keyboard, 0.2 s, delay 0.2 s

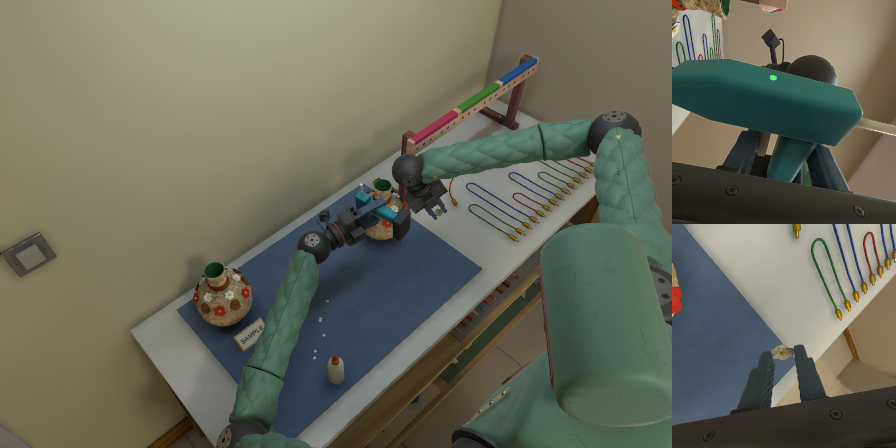R 263 1145 1047, 49 87 5, 82 -48 31, 23. L 84 1018 947, 86 -14 50, -8 -99 -14, 46. Base. Camera 2083, -3 75 66, 100 4 0

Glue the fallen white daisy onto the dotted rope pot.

R> a37 r8 s14 x1 L> a31 r1 s24 k2 j1 x1
